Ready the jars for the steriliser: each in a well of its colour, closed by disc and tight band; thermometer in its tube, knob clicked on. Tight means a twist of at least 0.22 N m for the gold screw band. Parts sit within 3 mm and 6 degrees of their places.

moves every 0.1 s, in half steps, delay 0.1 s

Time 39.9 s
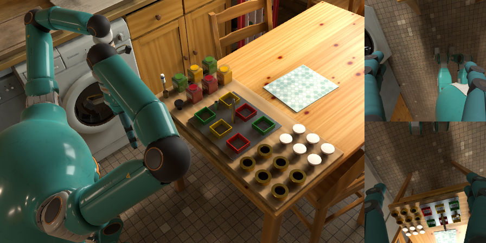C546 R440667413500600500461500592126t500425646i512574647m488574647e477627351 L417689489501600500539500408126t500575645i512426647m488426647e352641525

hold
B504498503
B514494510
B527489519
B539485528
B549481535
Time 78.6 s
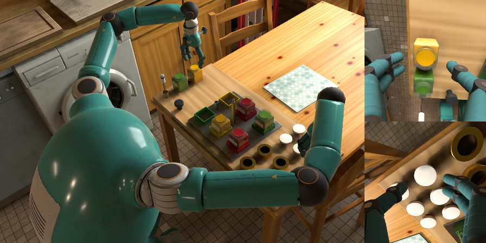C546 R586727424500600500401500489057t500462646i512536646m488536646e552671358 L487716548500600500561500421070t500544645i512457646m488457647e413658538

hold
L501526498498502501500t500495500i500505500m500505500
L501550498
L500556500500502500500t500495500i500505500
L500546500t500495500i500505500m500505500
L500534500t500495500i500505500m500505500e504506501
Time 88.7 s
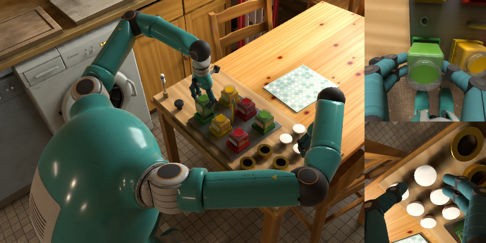C546 R586727424500600499401500489057t500462646i512536646m488536646e552671358 L495718485500600500560500420046t500531645i512468646m488468646e436654530

hold
hold
L500510500
L498522501
L498532501
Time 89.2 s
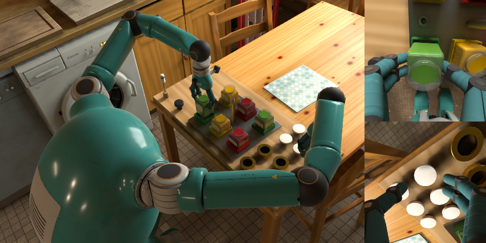C546 R586727424500600500401500489057t500462646i512536646m488536646e552671358 L495719485500600500560500420046t500531645i512468646m488468646e436655530

L500538500e504510501
L499532498
L500522500
L500510500
hold
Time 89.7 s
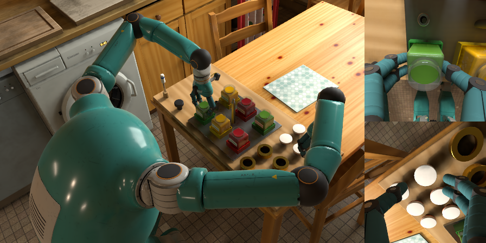C546 R586727424500600500401500489057t500462646i512536646m488536646e552671358 L495727485500600500560500420046t500531645i512468646m488468646e437658531

hold
R501522498t500504500i500496500m500496500 L498502501t500483495i500514497m500514497
R504542493502500499500t500505500i500495500m500495500 Lt500494499i500505499m500505499
R503544495t500505500i500495500m500495500 L500502500500498500500t500501500i500499500m500499500
R501532498t500505500i500495500m500495500 L500500500t500502500i500498500m500498500
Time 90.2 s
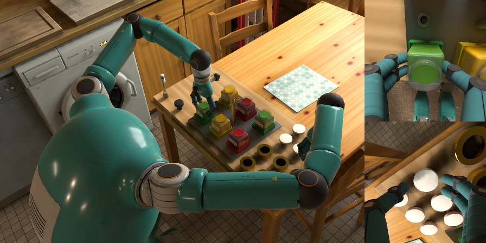C546 R586734423500600500401500489049t500466646i512532647m488532647e552673357 L495727485500600500561500420048t500533645i512467646m488467646e437658531

R500518500t500505500i500495500m500495500 L500496500t500503500i500497500m500497500
Rt500505500i500495500m500495500 L500490500t500504500i500496500m500496500
Rt500505500i500495500m500495500 L500470500t500507500i500494500m500494500
R500500500t500501500i500499500m500495500 L498448501t500505500i500496500m500496500
Rt500504499i500497499m500497499 L492430508
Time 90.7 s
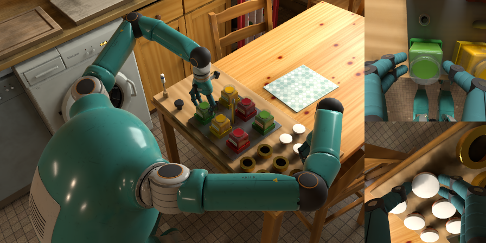C546 R586736423500600500401501489040t500471646i512528647m488527647e552674356 L495721485500600500561500421061t500539645i512462646m488462646e436655530

R500500500t500509497i500494498m500495498 L480424520m500499500
R500496500t500513496i500492498m500493498 L459436540
R501488502t500512497m500492498 L437456560e413484525
R497472505i500492498 L424472572e399490524
R492460508 L420480575e394500522
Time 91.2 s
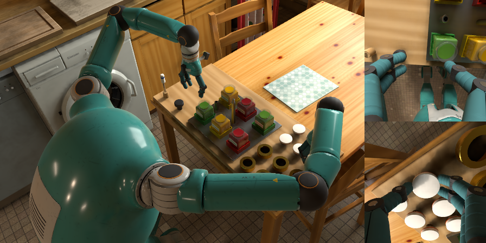C546 R586733424500600500401500489038t500472645i512527646m488527646e552673357 L482706497501600500561500421062t500540645i512461646m488461646e418649535

R477458525i500491498 L420484575499502502500e394506515
R461462547 L419486577e394506507
R445462566 L421492577
R437460574 L424496572
R435460577 L439504557
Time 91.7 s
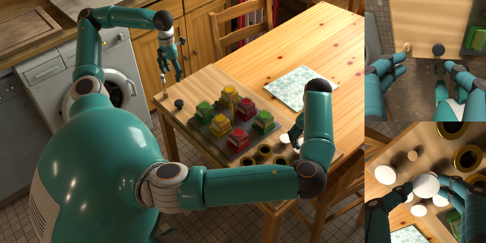C546 R575723437501600500401501489038t500472645i512527646m488527646e552670365 L461703517500600499560499420062t500540645i512461646m488461646e389652536

R437460576e496482565 L459508540
R437460574e492480566 L478506520
R438464572e490480571
R442476571 L500500500
R445492568
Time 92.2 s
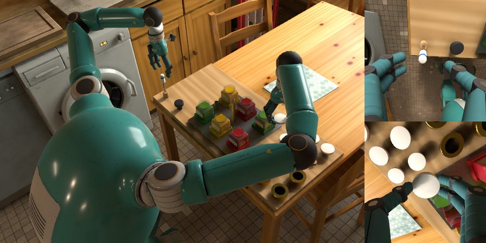C546 R558713457501600500401501489038t500472645i512527646m488527646e550665383 L455704522500600500560500420062t500540645i512461646m488461646e382653535

R455500555
R466500542
R481502522
hold
R500500500
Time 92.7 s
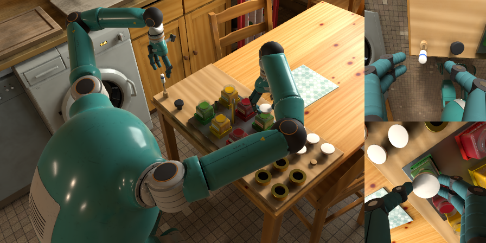C546 R551713466500600500401501489038t500472645i512527646m488527646e548666392 L455704522500600500560500420062t500540645i512461646m488461646e382653535

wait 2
R499510502
R499518502
R499524502
R501524502
R500516500
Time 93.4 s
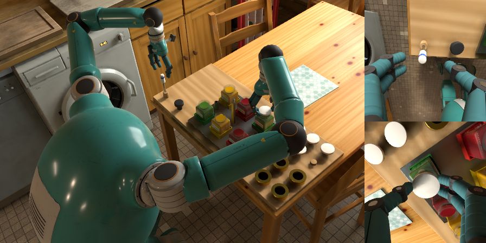C546 R550718467500600500401500489038t500472645i512527646m488527646e548668392 L455704522500600500560500420062t500540645i512461646m488461646e382653535

hold
hold
R500502500498498501500t500508498i500494499m500494499 Lt500496500i500504500m500504500
R500500500t500503500i500498500m500498500 Lt500488500i500512500m500512500
Rt500499500i500501500m500501500 Lt500488500m500512500
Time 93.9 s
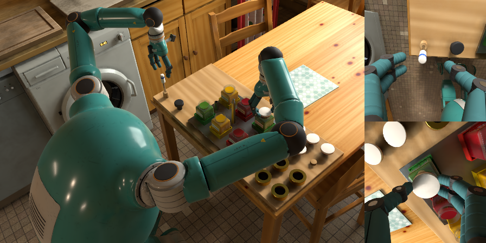C546 R550718467500600500401500488038t500472645i512527646m488527646e548669393 L455704522500600500560500420054t500536645i512465646m488465646e382653535

R500498500t500498500i500502500m500502500 Lt500496500i500503500m500503500
R502496499t500497500i500503500m500503500 Lt500496500i500503500m500503500
R502490499t500496500i500504500m500504500 Lt500497500i500503500m500503500
R507474496t500493500i500507500m500507500 Li500502500m500503500
R516460490 Lt500493498i500506499m500506499
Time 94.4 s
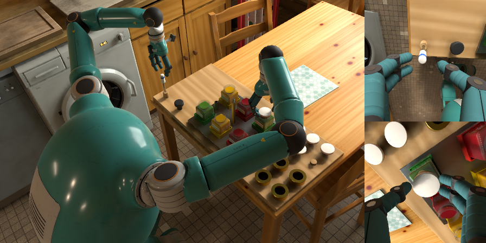C546 R551716466500600500401500488048t500467646i512532647m488532647e548668393 L455704522500600500560500420038t500527645i512473646m488473647e382653535

R537466476500502500500e504478476 Lt500499500i500501500m500501500
R562484459t500498500e509486463 Lt500495499i500504499m500504499
R579504448501502502500 Lt500502501i500500501m500500501
R586520442500502500500
R589534444500502500500
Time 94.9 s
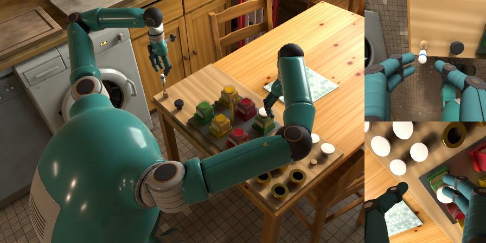C546 R567713455500600500401500490056t500463646i512536647m488536646e550666384 L455704522500600500560500420033t500525645i512475647m488475647e383653535

R585542445500502500500
R583546445
R583546447499502498500e504516474
R583546447e501514481
R578544451502502499500
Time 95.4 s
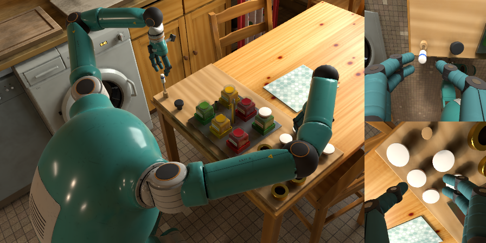C546 R590725440500600500400500491056t500463646i512536647m488536646e552671377 L455704522500600500560500420034t500526645i512475647m488475647e382653535

R562536461500502500500
R544524472499502498500
R523512486
R507504494
hold
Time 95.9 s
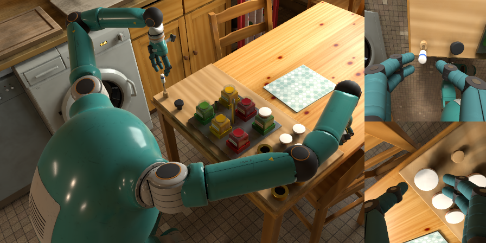C546 R600731434500600500400500492056t500463646i512536647m488536646e552674376 L455704522500600500560500420034t500526645i512475647m488475647e382653535

hold
R500514500t500504500i500496500m500496500
R500526500t500505500i500495500m500495500
R500528500t500505500i500495500m500495500
R500522500t500505500i500495500m500495500
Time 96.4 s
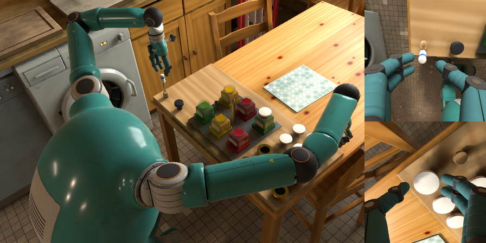C546 R600735434500600500400500492048t500467646i512532647m488532647e552676376 L455704522500600500560500420034t500526645i512475647m488475647e382653535

Rt500505500i500495500m500495500
Rt500505500i500495500m500495500
Rt500505500i500495500m500495500
R500500500t500502500i500499500m500499500
Rt500506498i500497499m500497499
R500500500t500510497i500494498m500494498
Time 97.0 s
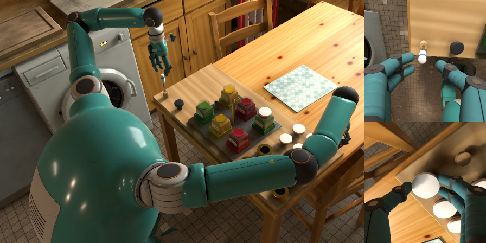C546 R600736434500600500400500492040t500471646i512528647m488528647e552677376 L455704522500600500560500420034t500526645i512475647m488475647e382653535

R500496500t500512497i500491498m500491498
R500488500
R498474501t500511497i500490498m500491498
R490462503
R470462504
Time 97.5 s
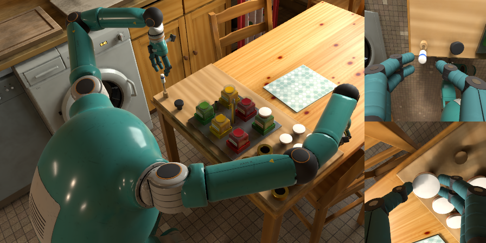C546 R599731434500600500400500493038t500473645i512528647m488527646e552675376 L455704522500600500560500420034t500526645i512475647m488475647e382653535

R446470508e503480472
R425472513e502480468
R409472516e501480471
R403470517
R401472516
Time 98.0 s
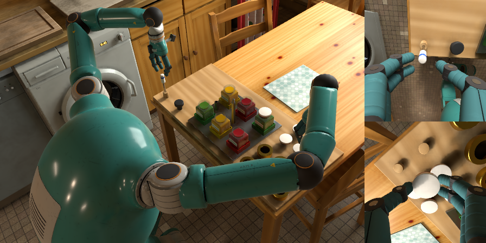C546 R579723437501600500400501492038t500473645i512527647m488527646e552670368 L455704522500600500560500420034t500526645i512475647m488475647e382653535

R401476516
R401474518
R401474518
R401474516
R401474518e497480521 Le500500500
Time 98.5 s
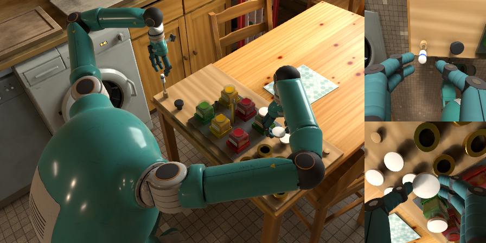C546 R552716442501600500400501493038t500473645i512527647m488527646e552667368 L455704522500600500560500420034t500526645i512475647m488475647e383653535

R401478518
R403486517
R409496516
R427500513
R449500509
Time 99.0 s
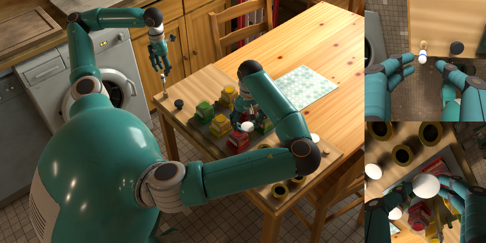C546 R528713447500600500400500492038t500473645i512527647m488527646e551664376 L455704522500600500560500420034t500526645i512475647m488475647e383653535

R474500505
R492500500
hold
hold
R501510502
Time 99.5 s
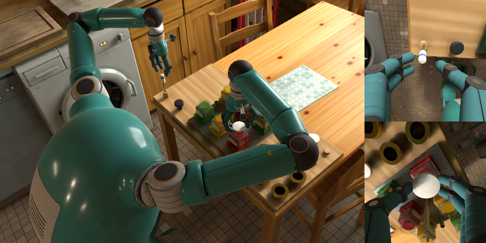C546 R525713447500600500400500492038t500473645i512527647m488527646e551664378 L455704522500600500560500420034t500526645i512475647m488475647e383653535

R499520502
R499526502
R498524501
R500514500
R500504500
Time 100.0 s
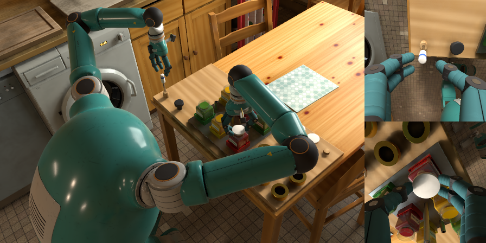C546 R524718447500600500400500492037t500473645i512527646m488527646e551667378 L455704522500600500560500420034t500526645i512475647m488475647e383653535

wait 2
Rt500505499i500495499m500496499
Rt500500501i500499500m500499500
R500500500498498501500t500499500i500502500m500502500
Rt500498500i500503500m500503500
R502496499t500497499i500504500m500504500
R502490499t500492500i500508500m500508500
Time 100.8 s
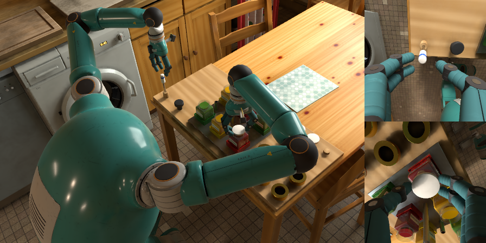C546 R524718447500600500400500492042t500470646i512530647m488529646e551667378 L455704522500600500560500420034t500526645i512475647m488475647e383653535

R506474498t500492500i500506500m500506500e499482496
R515462496t500495500e496474493
R539468492500502500500m500502500
R564482485
R584498482500502500500
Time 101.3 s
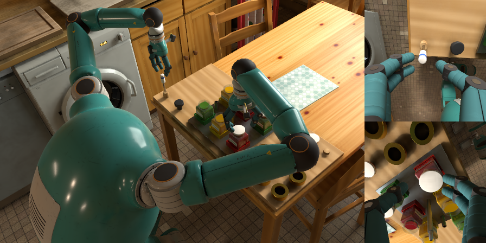C546 R530711446500600500400500492056t500463646i512536647m488536646e551663374 L455704522500600500560500420034t500526645i512475647m488475647e383653535

R594512480
R596528479500502500500
R592542480
R590550481501502498500
R589550483501502498500e502514483
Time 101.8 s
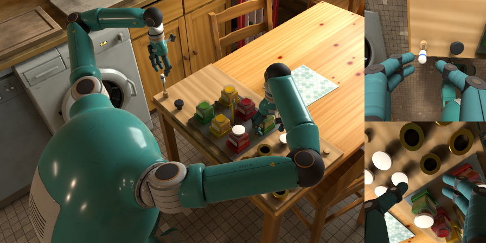C546 R555718441499600500400499494056t500463646i512536647m488536646e552668366 L455704522500600500560500420034t500526645i512475647m488475647e382653535

R585548484
R580546483
R564538485500502500500
R545526490
R523512494
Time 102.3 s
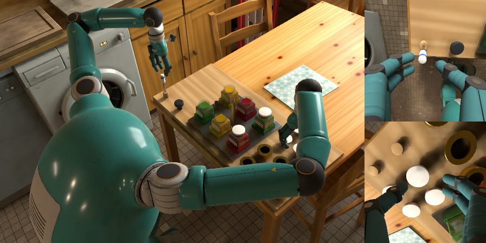C546 R575730436499600500400499495056t500463646i512536647m488536646e553673365 L455704522500600500560500420034t500526645i512475647m488475647e382653535

hold
R500500500
hold
R499504502t500504500i500496500m500496500
R499514502499500498500t500505500i500495500m500495500
